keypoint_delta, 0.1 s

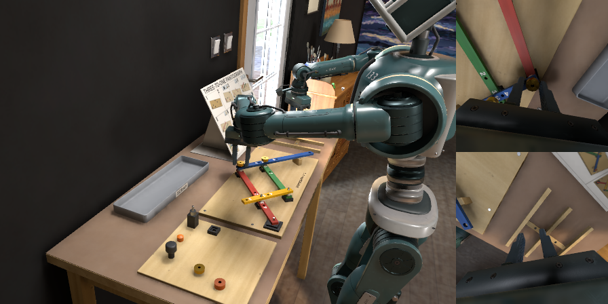R 301 543 1455, 0 100 0, -45 0 89, 30. L 70 586 1157, 0 100 1, -97 0 24, 31. Base. Camera 642, 2 43 90, 100 -4 0

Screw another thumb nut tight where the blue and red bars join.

R500500500 L500500500501500473499500527
